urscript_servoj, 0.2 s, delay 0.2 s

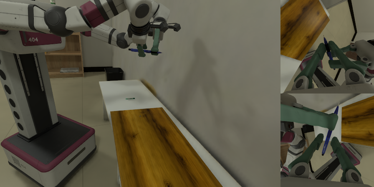R joints 87 -6 41 60 -100 34, 542 135 415, -18 68 -71, 18 -68 -71, 24. L joints 61 30 81 75 -107 -125, 589 159 416, 18 -68 -71, 18 -68 71, 9. Torso joints 484. Camera 798 -448 510, -36 83 -43, 90 43 7
servoj([1.5224, -0.1051, 0.7157, 1.0512, -1.7404, 0.5869]) # right
rq_move(195) # right
servoj([1.0618, 0.5228, 1.4102, 1.3177, -1.8648, -2.1807]) # left
rq_move(232) # left
set_torso([0.484])

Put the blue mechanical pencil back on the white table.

servoj([1.5237, -0.0838, 0.7371, 1.0679, -1.7653, 0.5994]) # right
servoj([1.0439, 0.5332, 1.4176, 1.3257, -1.8599, -2.1897]) # left
rq_move(255) # left
